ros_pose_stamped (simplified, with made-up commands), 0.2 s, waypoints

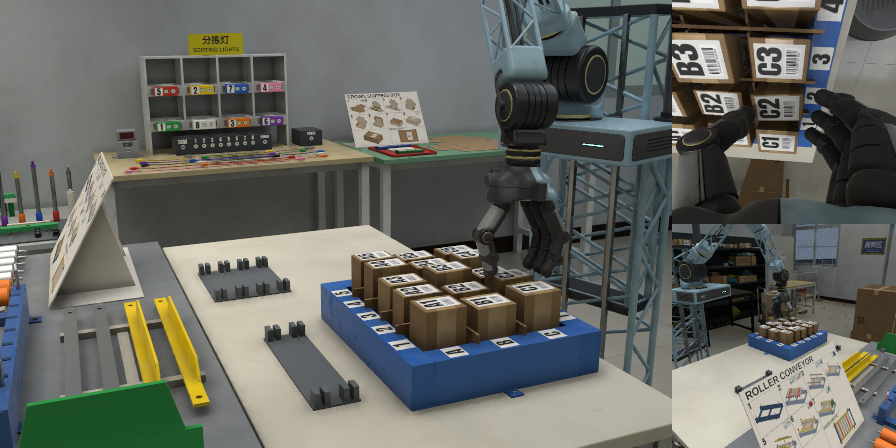R 580 267 162, 6 3 -100, -95 31 -5, 77, tips 0 -52 176, 30 48 178, 0 49 178, -30 43 177. Camera 1575 1032 548, -59 -77 -25, -79 61 -2
pose: {position: {x: 0.5798, y: 0.2673, z: 0.1619}, orientation: {x: -0.589, y: 0.808, z: -0.007, w: 0.034}}
gripper: {position: 0.0768}
thumb: {thumb_x: 0.0000, thumb_y: -0.0515, thumb_z: 0.1757}
index: {index_x: 0.0303, index_y: 0.0477, index_z: 0.1780}
middle: {middle_x: 0.0000, middle_y: 0.0486, middle_z: 0.1782}
ring: {ring_x: -0.0303, ring_y: 0.0431, ring_z: 0.1773}

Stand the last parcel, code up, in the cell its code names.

pose: {position: {x: 0.5781, y: 0.2710, z: 0.2077}, orientation: {x: -0.589, y: 0.807, z: -0.007, w: 0.034}}
gripper: {position: 0.0943}
thumb: {thumb_x: 0.0000, thumb_y: -0.0615, thumb_z: 0.1757}
index: {index_x: 0.0303, index_y: 0.0587, index_z: 0.1780}
middle: {middle_x: 0.0000, middle_y: 0.0586, middle_z: 0.1782}
ring: {ring_x: -0.0303, ring_y: 0.0581, ring_z: 0.1783}
